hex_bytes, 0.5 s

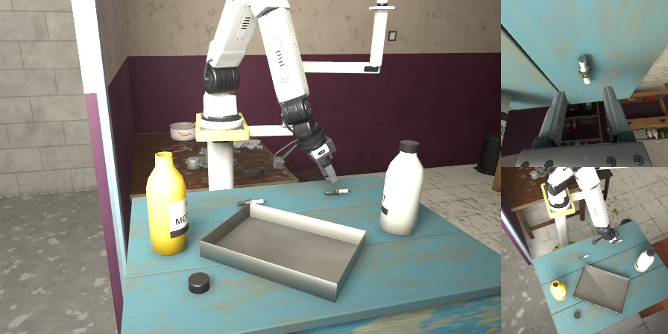R 199 345 899, 48 87 12, -24 0 97, 40. Camera 405, 0 34 94, 100 -1 0

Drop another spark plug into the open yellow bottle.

7F880482F80080080068B
